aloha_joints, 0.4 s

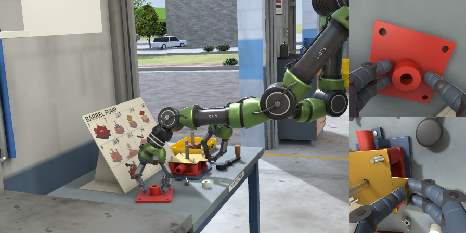R joints -31 -3 101 -51 -56 -121, 545 -78 73, 39 -11 -91, -88 24 -41, 0, tips 0 -7 145, 12 8 145, -12 8 146. L joints -9 32 55 -19 -50 -149, 714 144 32, 0 0 -100, 97 24 0, 45, tips 0 32 145, 12 -31 146, -12 -31 147. Torso joints 731. Camera 406 1560 546, 16 -97 -19, -99 -15 -6
[-0.165, 0.556, 0.954, -0.338, -0.878, -2.600, 0.36, 0.000, 0.032, 0.145, 0.012, -0.031, 0.146, -0.012, -0.031, 0.147, -0.536, -0.050, 1.767, -0.895, -0.986, -2.113, 0.00, 0.000, -0.007, 0.145, 0.012, 0.008, 0.145, -0.012, 0.008, 0.146, 0.731]

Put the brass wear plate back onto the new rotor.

[-0.164, 0.558, 0.948, -0.338, -0.874, -2.599, 0.31, 0.000, 0.027, 0.145, 0.012, -0.026, 0.146, -0.012, -0.026, 0.147, -0.535, -0.051, 1.759, -0.898, -0.981, -2.105, 0.00, 0.000, 0.007, 0.137, 0.012, -0.003, 0.140, -0.012, -0.004, 0.141, 0.731]
